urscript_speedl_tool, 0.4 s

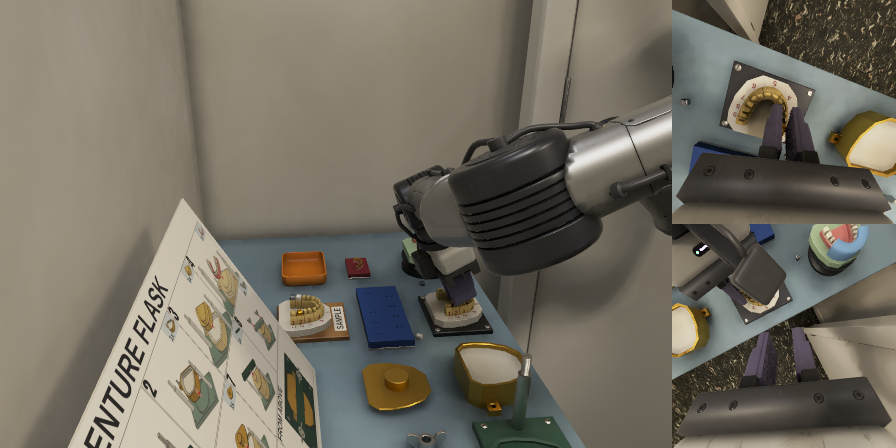R 292 361 797, -52 82 25, 24 -14 96, 22. L 187 442 770, 37 92 10, 26 0 -97, 9. Base. Camera 501, 0 39 92, 100 1 0

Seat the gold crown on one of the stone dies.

speedl(in_tool([0.000, 0.000, 0.000, 0.00, 0.00, 0.00]), a=5) # right
rq_move(195) # right
speedl(in_tool([-0.001, 0.001, 0.005, -0.01, -0.02, 0.00]), a=5) # left
rq_move(239) # left
set_base([0.000, 0.000, 0.000])
